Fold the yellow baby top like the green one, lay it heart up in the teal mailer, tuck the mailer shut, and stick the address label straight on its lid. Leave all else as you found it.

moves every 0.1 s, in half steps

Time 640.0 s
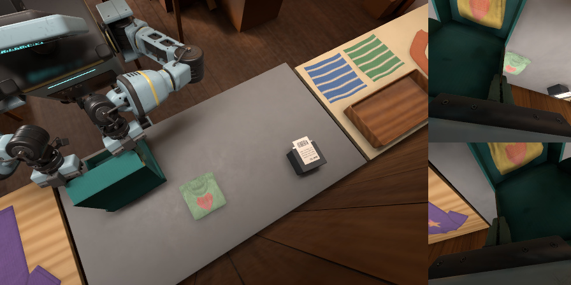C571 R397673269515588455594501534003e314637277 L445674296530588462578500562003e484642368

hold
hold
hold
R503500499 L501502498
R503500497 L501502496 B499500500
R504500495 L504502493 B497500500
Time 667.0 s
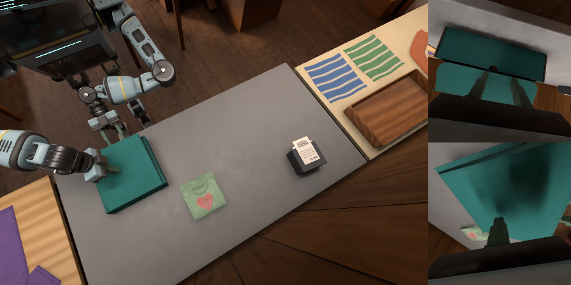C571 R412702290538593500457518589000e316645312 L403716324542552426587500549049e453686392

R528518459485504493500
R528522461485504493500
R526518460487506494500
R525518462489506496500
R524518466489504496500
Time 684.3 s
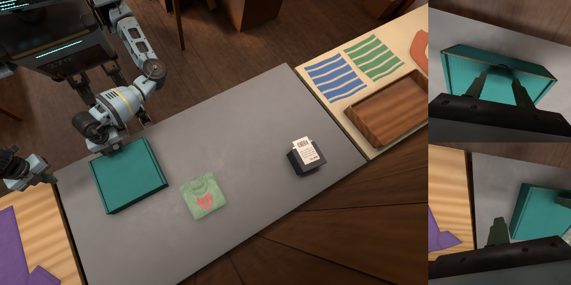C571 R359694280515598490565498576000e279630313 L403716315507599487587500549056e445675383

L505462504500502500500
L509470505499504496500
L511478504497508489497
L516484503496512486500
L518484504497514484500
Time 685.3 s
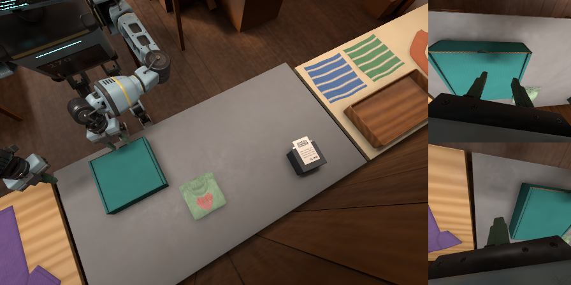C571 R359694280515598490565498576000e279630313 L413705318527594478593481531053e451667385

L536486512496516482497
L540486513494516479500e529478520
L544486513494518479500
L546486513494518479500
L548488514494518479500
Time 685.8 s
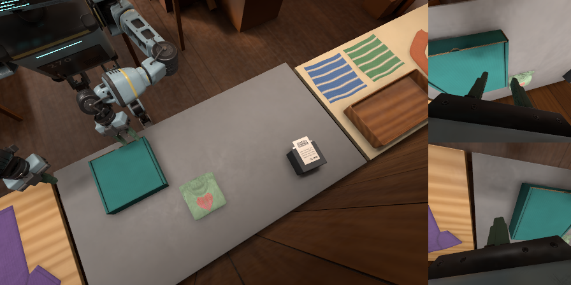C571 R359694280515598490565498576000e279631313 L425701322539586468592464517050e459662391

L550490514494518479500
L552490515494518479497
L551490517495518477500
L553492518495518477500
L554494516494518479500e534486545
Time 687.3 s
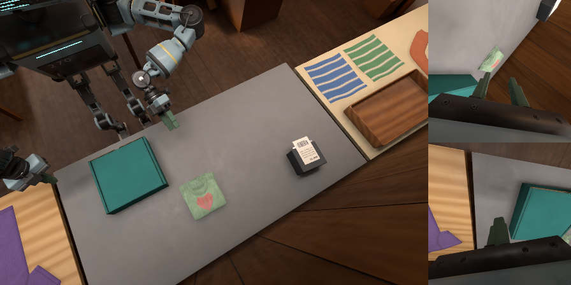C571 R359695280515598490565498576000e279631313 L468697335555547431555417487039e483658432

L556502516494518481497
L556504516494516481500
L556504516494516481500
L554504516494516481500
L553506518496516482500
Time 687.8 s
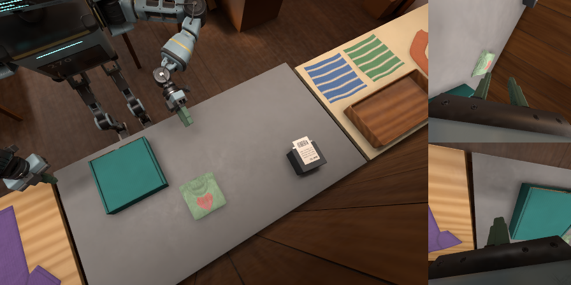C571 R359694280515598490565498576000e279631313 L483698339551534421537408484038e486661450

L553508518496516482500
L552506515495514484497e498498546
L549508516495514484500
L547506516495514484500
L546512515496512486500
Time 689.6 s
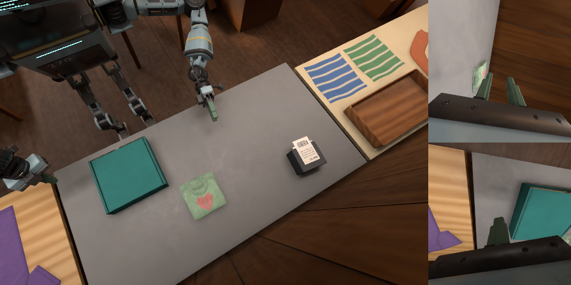C571 R359694280515598490565498576000e280630313 L509703348537514408506401487032e484665469

R500500500 B505508500
B507512500
B509516500
B512520500
B514524500
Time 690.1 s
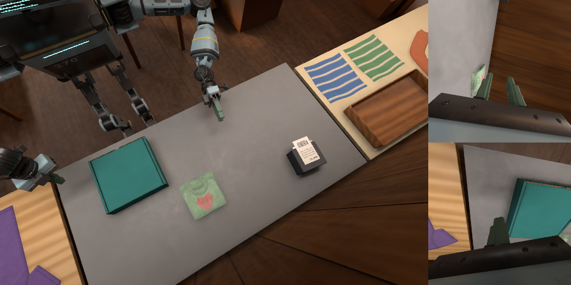C571 R367694280515598490565498576000e288630312 L517702347537514408506401487032e492665469

B516527500
B518530499
B519532499
B520534500
B521536500
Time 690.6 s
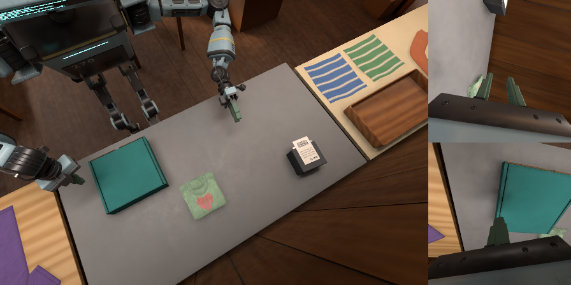C571 R386694280515598490565498576000e306630312 L536703347537514408506401487032e511665468

B522538500
B522539500
B522539500
B523538499
B522537499
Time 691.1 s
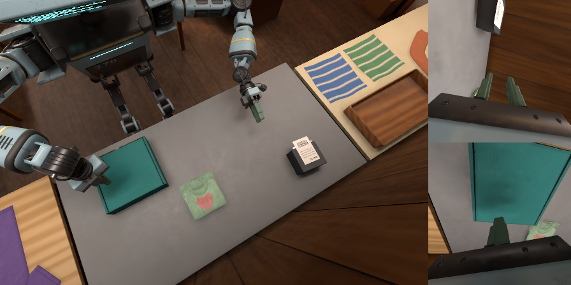C571 R410694279515598490565498576000e330630312 L560703346536514408506401487032e534665468

B522537500
B521536500
B519534500
B518531500
B517528500
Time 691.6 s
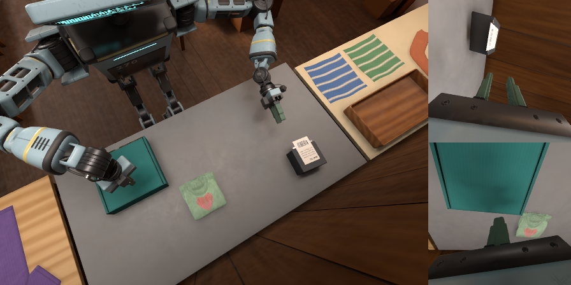C571 R431694279515598490565498576000e352630311 L582703346536515408506401487032e556665467

B515525500
B513522500
B511519500
B508515499
B506510499
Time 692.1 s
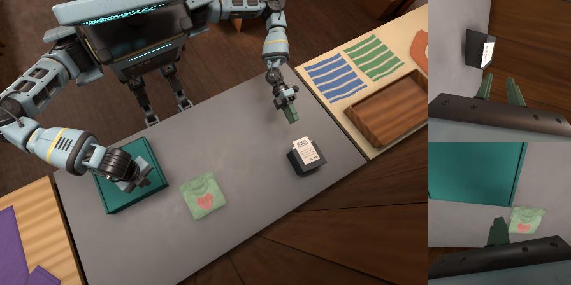C571 R444695278515598490565498576000e365630311 L595703345536515408506401487032e569665467

B504506500
L498498499501500498500
hold
hold
hold
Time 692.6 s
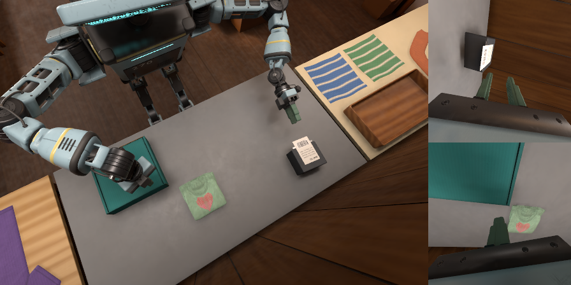C571 R446694278515598490565498576000e366630311 L596702345536514408505401486032e571665467

hold
L500502500
L501508498
L503514497498500499500
L506520496
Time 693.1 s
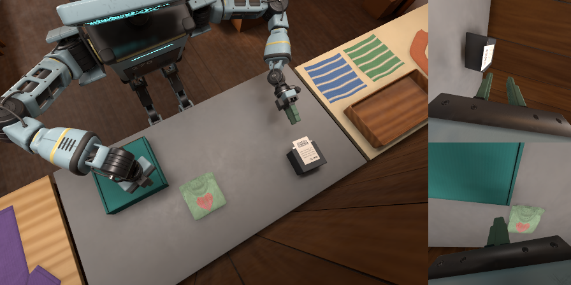C571 R446694278515598490565498576000e366630311 L597704344536514408505401487032e571665466

L508524496498500499497
L506526494498500499500
L508526490498498499497
L510526489498498499500
L512524489496500499500
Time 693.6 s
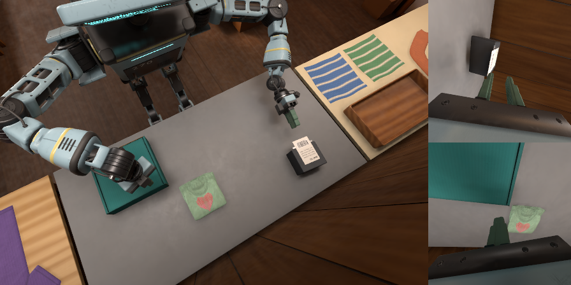C571 R446694278515598490565498576000e366630311 L599711342537512408504401489028e571669462

L513524487
L511522487498500499497
L511518485498498499500
L509518484498498499500
L508514482498500499500
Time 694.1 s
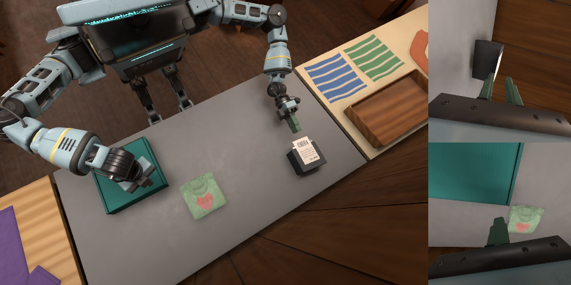C571 R446694278515598490565498576000e366630311 L602716339537509408504400491025e571673456

L509512480498500499500
L508510482
L505508485498500499497
L503502491
L501500496500500500500
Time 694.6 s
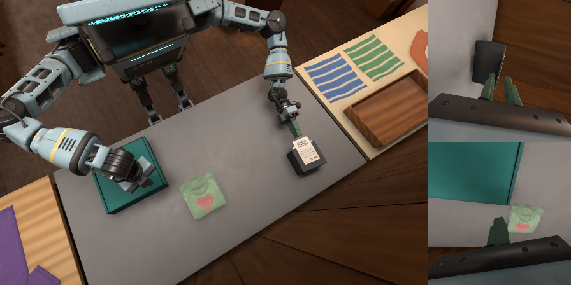C571 R446694278515598490565498576000e366630311 L603719334537508408503400493022e571676451

hold
hold
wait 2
L501500498
L504500495e501496490
L504502493500500500497
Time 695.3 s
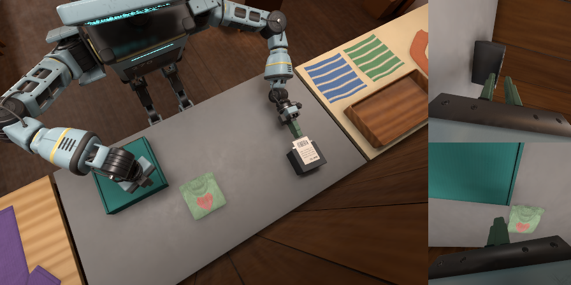C571 R446694278515598490565498576000e366630311 L604718333537508408503400493022e571676451

L505502491
L507502492
L508500490
L506502489
L504502489
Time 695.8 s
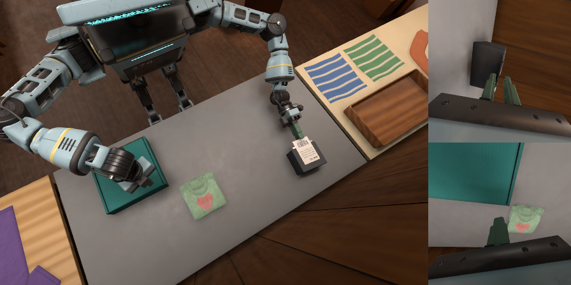C571 R446694278515598490565498576000e366630311 L605719331537508408503400493019e571676448

L506502489500500500497
L505500491
L505500491
L503500491
hold
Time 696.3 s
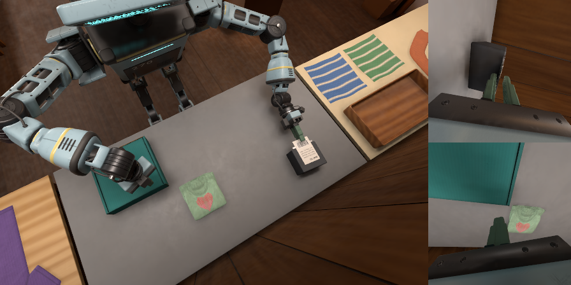C571 R446694278515598490565498576000e366630311 L606719328537508407503400493016e571677445

L503500499
L502500501
hold
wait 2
L500500500500500500496
hold
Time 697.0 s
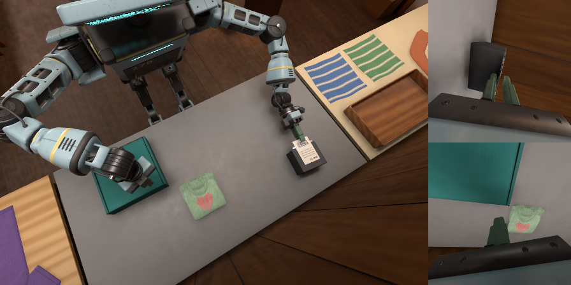C571 R446694278515598490565498576000e366630311 L607719328537508407503400493012e571677445

L500500500500500500497
hold
L500500500500500500497
hold
hold
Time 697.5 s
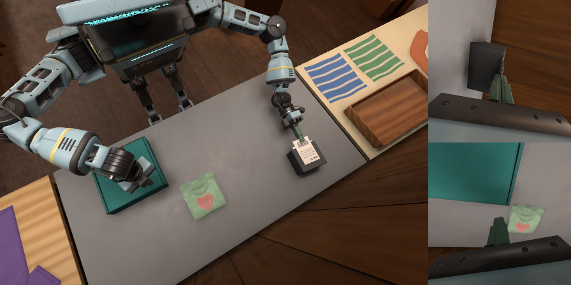C571 R446694278515598490565498576000e366630311 L607719328537507407503400493001e571677445

hold
L500502500502500501500
L500500500504500501500
L500498500506500502500
L500496500507500504500
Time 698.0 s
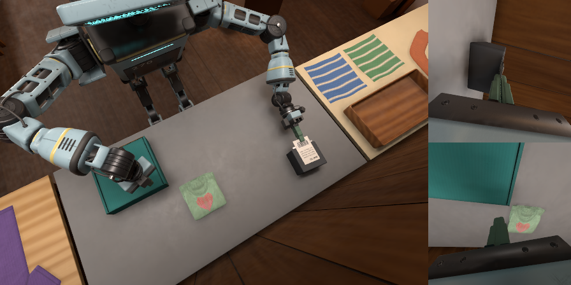C571 R446694278515598490565498576000e366630311 L607718328537510408503400491000e571676445

L500494500507500504500
L500492500508500503500
L500492500508500503500
L500492500508500503500
L500492500508500503500
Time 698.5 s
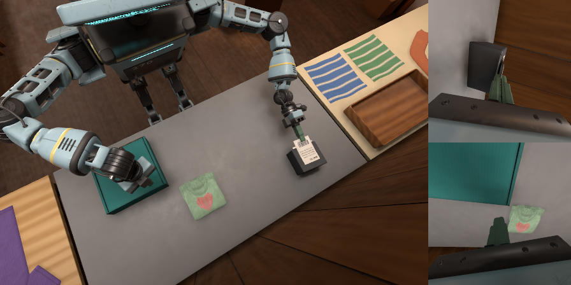C571 R446694278515598490565498576000e366630311 L607717328537517409506401484000e572673446

L500492500507500504500
L500492500507500504500
L500492500508500503500
L500494500508500503500
L500496500506500502500
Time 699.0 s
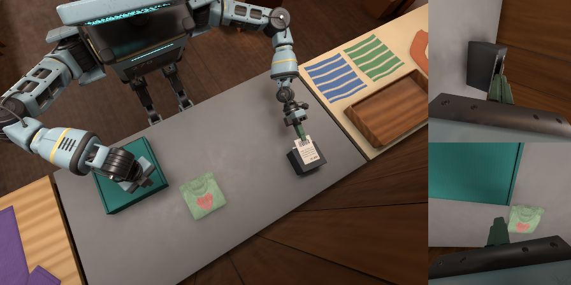C571 R446694278515598490565498576000e366630311 L607715328537524410509403477000e572668446

L501496498504500501500
hold
L500500500502500501500
hold
hold
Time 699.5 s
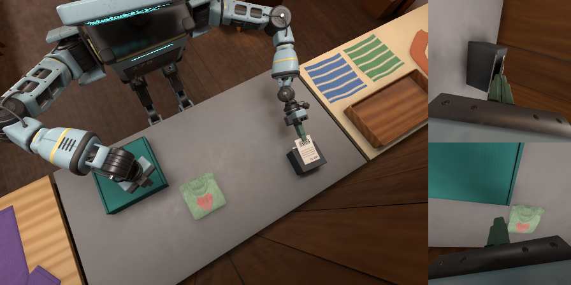C571 R446694278515598490565498576000e366630311 L607714328536527411510404475000e573666445

L500500500
L500498500504500501500
L501494498505500504500
L499492496507500504500
L501494498509500503500
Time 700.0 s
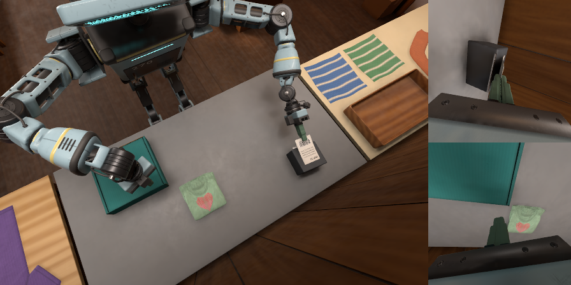C571 R446694278515598490565498576000e366630311 L607713327536531412512405472000e573663444

L501492498509500503500
L501492498509500503500
L501492498508500503500
L503490499506500502500
L503490499
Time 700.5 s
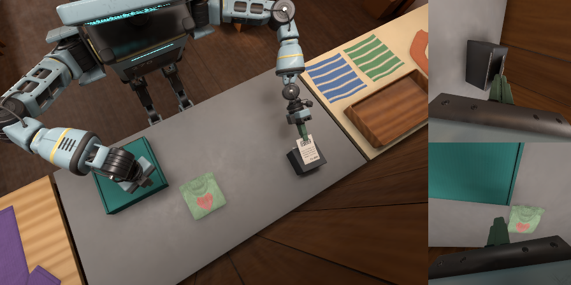C571 R446694278515598490565498576000e366630311 L607711327535538414514407465000e573655441

L501488496
L501490498
L501488498
L500488500
L501486498498500499500
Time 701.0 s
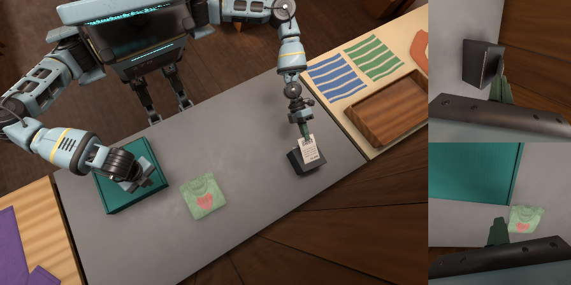C571 R446694278515598490565498576000e366630311 L607708326535538414514408465000e573652441

L500488500496500499500
L500490500496500499500
L500488500496500499500
L500488500496500499500
L499488502496500499500
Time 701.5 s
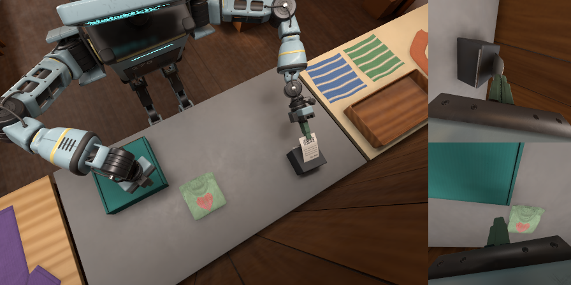C571 R446694278515598490565498576000e366630311 L607705326535535413513406468000e573653443

L499488502
L499488502496500499500
L499490502
L499496502
hold
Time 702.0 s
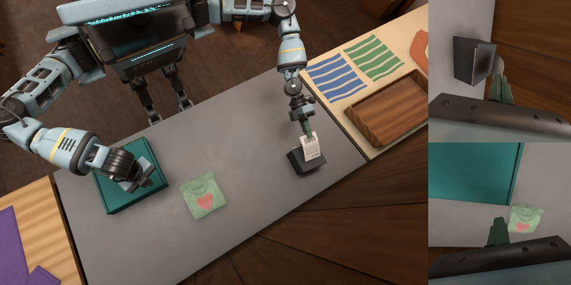C571 R446694278515598490565498576000e366630311 L607702327535533412512405470000e573653444

hold
L487494500
L473488499
L465484499e501484504
L461484498502500501500e501490504
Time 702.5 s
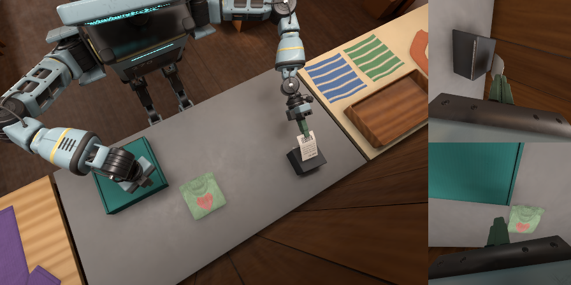C571 R446695278515598490565498576000e366631311 L602700327535533412512405470000e573650445

L459486497502498501500e501496504
L455488496502498501500e501498504
L450494498e499502502
L446496497
L444500496502498501500
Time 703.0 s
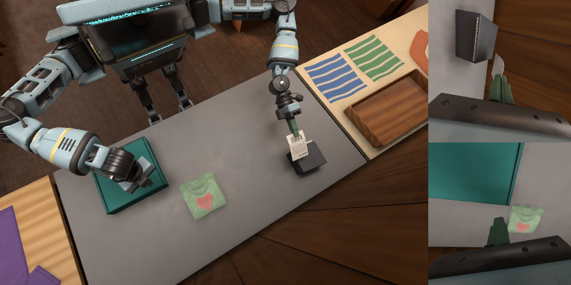C571 R446694278515598490565498576000e366630311 L590698326536534413513406468000e573650446

L443498494
L441498495
L438500496502498501500
L436500496
L434498495
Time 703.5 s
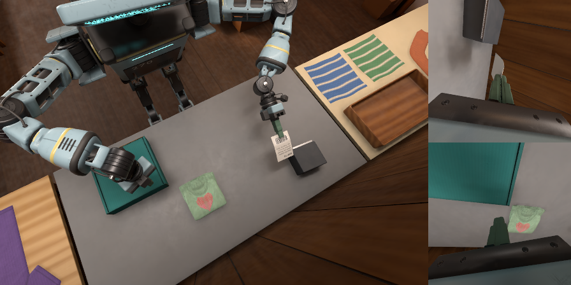C571 R446694278515598490565498576000e366630311 L574697325538536415514407467000e572649441

Re500500500 L432500494501498503500e494490466
L432500494e492490460
L430498494502498501500e490488459
L432500494
L432500494502498501500
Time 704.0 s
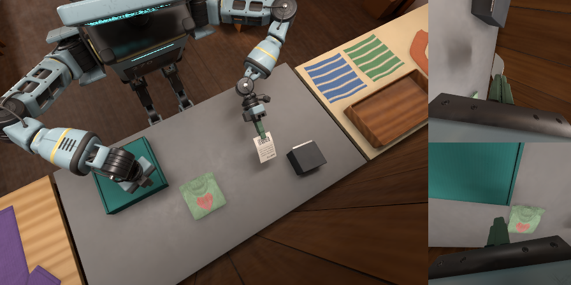C571 R446695278515598490565498576000e366631311 L555697323539537416516407466000e570647431

L430500494
L429500491502498501500
L429500491e480492445
L433500492502498501500e478492444
L433500492502498501500e475494443
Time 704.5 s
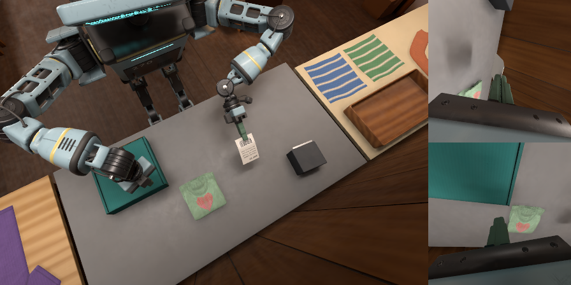C571 R446694278515598490565498576000e366630311 L537697321540539417517408465000e566646417

L433502492502498501500e473498442
L437500494502498501500e471496446
L437500494502498501500
L439498492502498501500
L441502493
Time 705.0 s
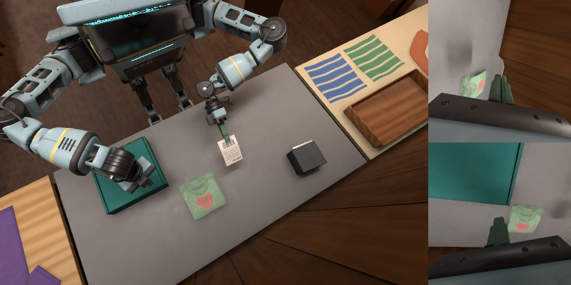C571 R446694278515598490565498576000e366631311 L519697320541541418518409464000e557646402

L444500492
L446502492502498501500e461500453
L449500494e461500458
L452500492e464502463
L458500494e466506468
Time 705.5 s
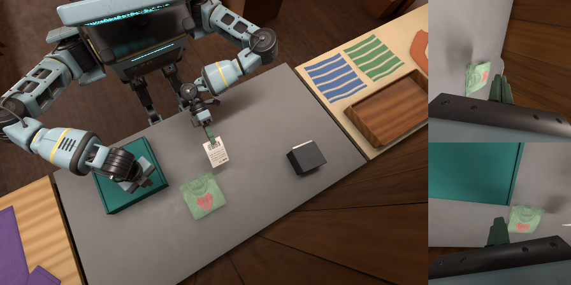C571 R446694278515598490565498576000e366631311 L504698318542542419519409463000e548647391

L462500494e473502474
L468500496502498501500
L480498497
hold
hold
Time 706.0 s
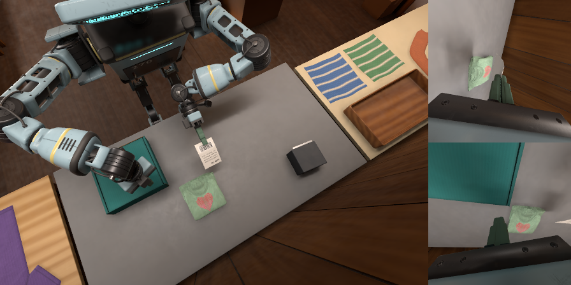C571 R446695278515598490565498576000e367630311 L498698317543542420520409462000e542648386

hold
hold
B499498500
B498494500
L498500499 B497490500
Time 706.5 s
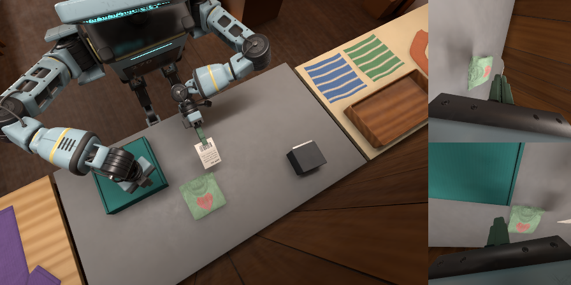C571 R445694278515598490565498576000e365630311 L497698317543542420520409463000e542647386

B496486500
B495483500
B493479499
B492476499
B491473500
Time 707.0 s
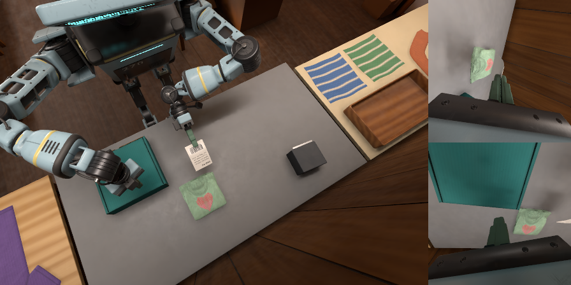C571 R435694276515598490566498575000e355630309 L487698314542542420520409463000e531647383

B491470500
B490467500
B489466499
B489464499
B488463499
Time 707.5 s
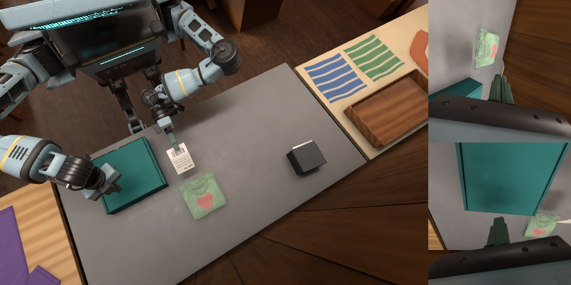C571 R416694272515598490566498575000e337630305 L468697311542542420520409463000e513647380

B488461500
B488461500
B488461499
B488462499
B488462500
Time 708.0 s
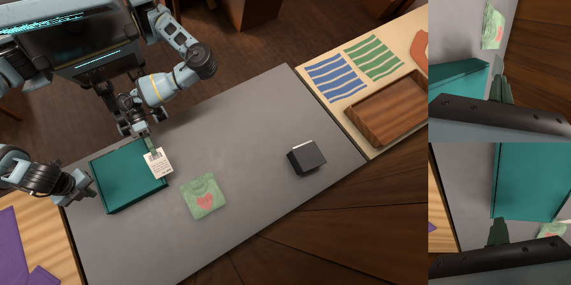C571 R394694268515598490566498575000e315630301 L446698306542542420520409462000e492647375

B488463500
B489464499
B490467499
B490469500
B491471500
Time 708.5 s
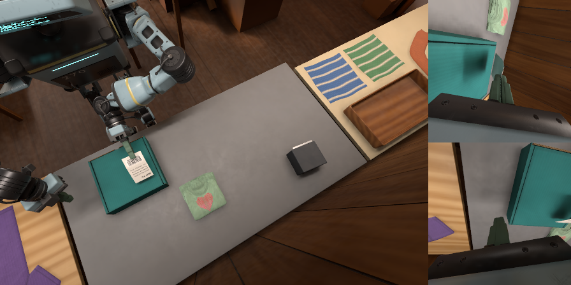C571 R375695264515598490566498575000e296630297 L427698302542542420520409462000e472647371

B492475500
B493478499
B494481499
B495484500
B496488500
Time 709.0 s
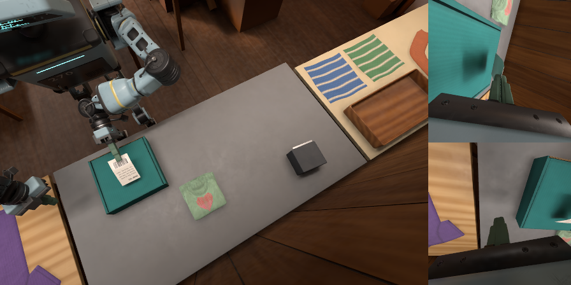C571 R363694262515598490566498575000e284630295 L415697300542542420519409462000e460647369

B498492500
hold
hold
hold
hold
